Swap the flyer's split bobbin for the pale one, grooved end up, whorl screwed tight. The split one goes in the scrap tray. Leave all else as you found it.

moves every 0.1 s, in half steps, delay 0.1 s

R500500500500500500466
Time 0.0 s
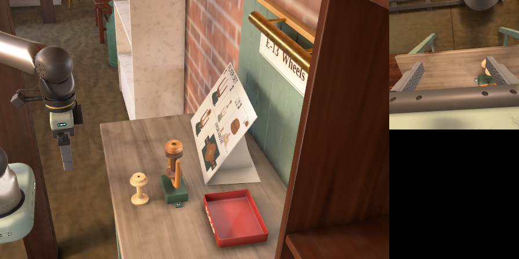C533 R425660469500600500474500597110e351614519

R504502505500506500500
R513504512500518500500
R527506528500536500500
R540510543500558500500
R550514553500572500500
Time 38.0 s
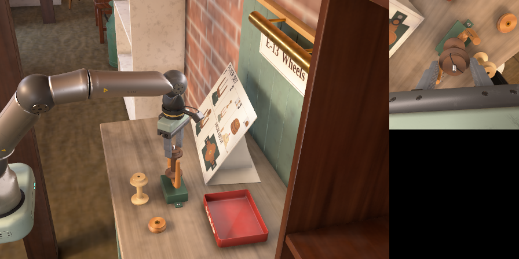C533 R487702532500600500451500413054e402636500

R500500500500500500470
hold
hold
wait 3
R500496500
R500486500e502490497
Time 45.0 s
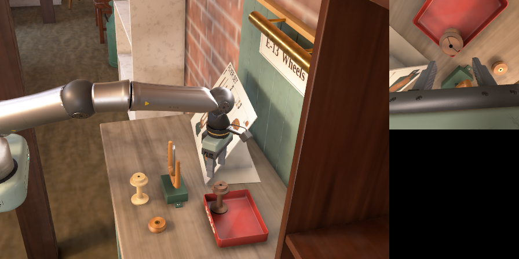C533 R517702513501600500451500413062e429639500

R415436513e428410466
R404454515e424416468
R398470516
R392484516
R392496516
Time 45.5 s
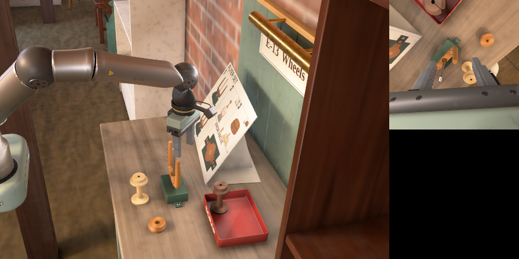C533 R491688517501600500451500413062e408614492

R392510516
R398526516
R412550514
R432574511
R457584507
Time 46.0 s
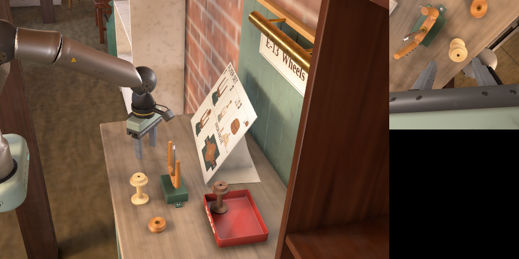C533 R464696521501600500451500413062e389598492

R478580503
R489560502
R496536502
R500516500
hold
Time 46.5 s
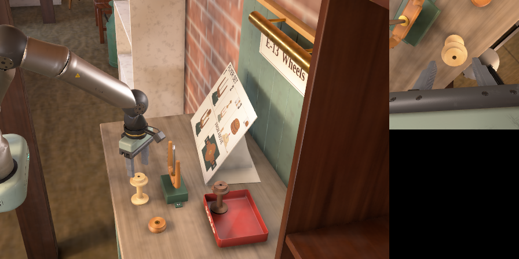C533 R460713522500600500451500413062e392601491

R500500500
hold
R500500500500500500492
R500506500
R500516500
R500526500
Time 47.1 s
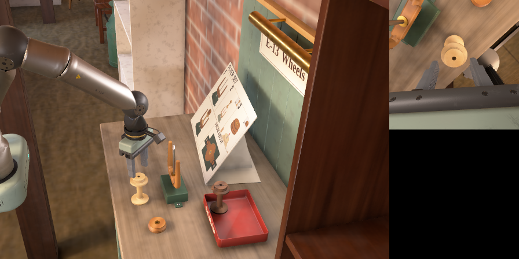C533 R460713522500600500451500413054e393602491

R500532500e519516492
R500528500e517516490
R500520500
hold
R500502500
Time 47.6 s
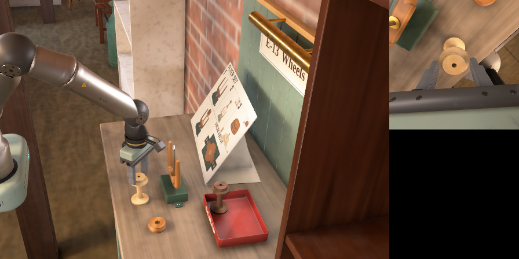C533 R460721522500600500451500413054e397605489

R502500501500500500471
hold
R500500500
hold
hold
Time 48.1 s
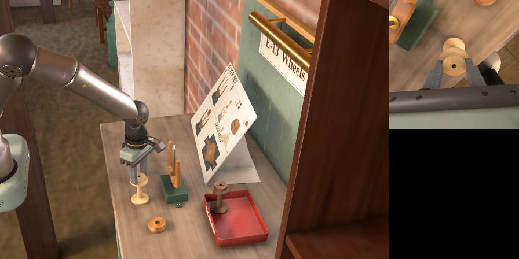C533 R460721522500600500451500413038e397605489

hold
R500488500
R500474500
R500452500
R500432500
R500414500
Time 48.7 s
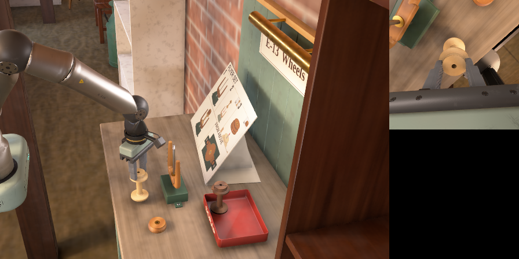C533 R460715522500600500451500413038e394603490

R500404500
R500398500
R500398500
R504400501
R512404504
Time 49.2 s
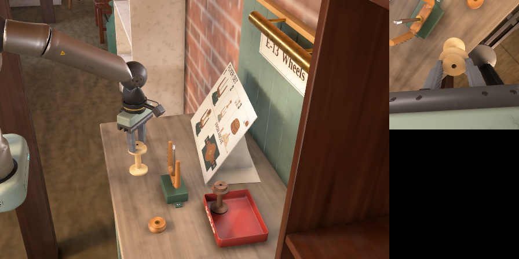C533 R460688522500600500451500413038e381594495

R538418513
R562436524
R583464530
R590484533
R582500531
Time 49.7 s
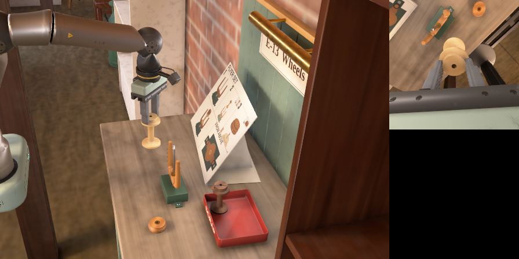C533 R472668527500600500451500413038e388596497

R564510525
R536518512
R515522504
R502514501
hold
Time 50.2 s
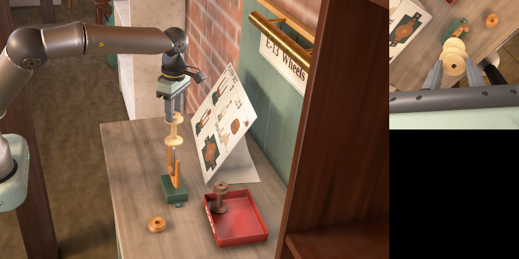C533 R486671532500600500451500413038e402605499

R500500500
hold
hold
R500502500
R500504500
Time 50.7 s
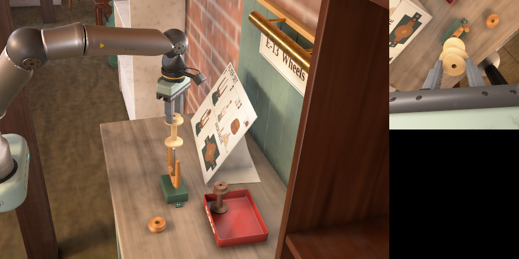C533 R486672532500600500451500413038e402605499

R500506500
R500508500e505506494
R500508500
R501510498
R500510500
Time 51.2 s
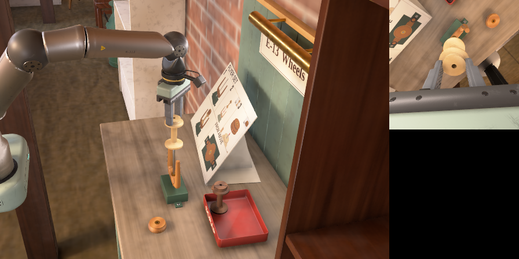C533 R486674532500600500451500413038e403606498

R500510500
R500508500
R500508500
R500510500
R500510500
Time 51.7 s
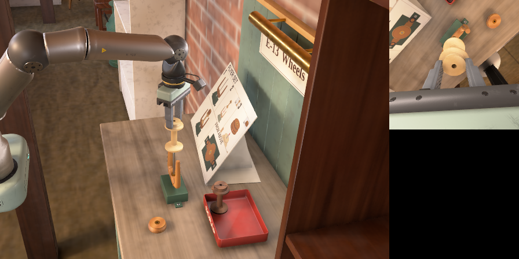C533 R487676532500600500451500413038e403606498

R500508500
R500508500
hold
hold
hold
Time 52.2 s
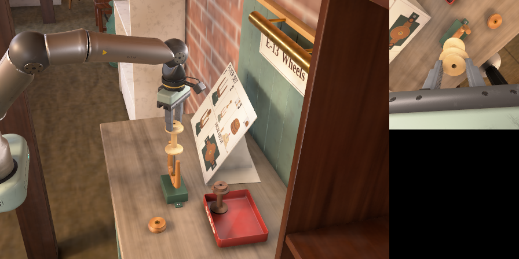C533 R487678532500600500451500413038e404607498

R500510500
R500524500
R500542500
R500558500
R502564501
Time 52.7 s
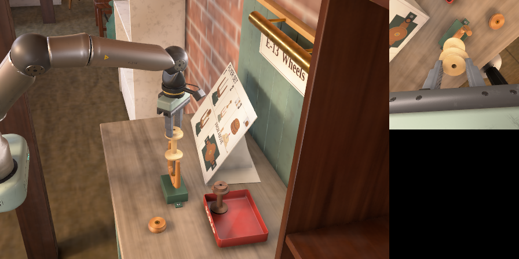C533 R487685532500600500451500413038e405608497

R500564500
R500554500
R500542500
R500528500
R500516500
